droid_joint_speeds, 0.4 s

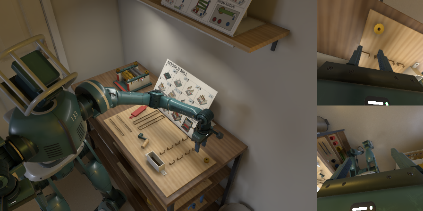R joints 129 70 -90 129 -55 109 -100, 281 -266 1114, 0 0 -100, -26 -97 0, 110. L joints 45 58 -31 77 -116 101 -3, 481 480 867, 0 -1 -100, -13 -99 1, 43. Torso joints 361. Base. Camera 821 -294 1854, -47 59 -65, 79 62 0

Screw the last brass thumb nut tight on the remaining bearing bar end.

[0.00, 0.00, 0.00, 0.00, 0.00, 0.00, 0.00, 0.00, 0.35, -0.42, -0.15, -0.58, -0.29, -0.05, 0.42, 0.61, 0.000, 0.000, 0.000, 0.000]
